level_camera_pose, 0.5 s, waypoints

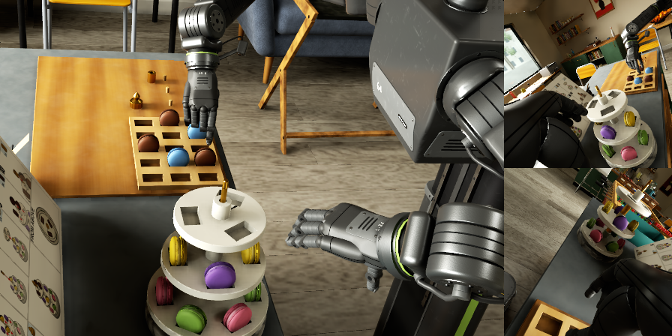R 16 681 1086, 11 99 2, 4 1 -100, 28, tips 13 11 105, 13 67 106, 5 36 63, -8 33 56, -18 33 50. L 174 506 574, -4 93 36, 78 25 -57, 81, tips 13 10 103, 18 -89 104, 3 -90 105, -11 -90 102, -24 -88 86. Base. Camera 804, 8 57 82, 99 -14 0
R504670522511599502504501400028t500500500i500500500m500500500r500500500l500500500 L544626394496593536578525443081t500500500i500500500m500500500r500500500l500500500 B500500500

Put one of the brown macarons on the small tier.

R504682533500600500522500402029l499500500 L544626393496593536578525443081
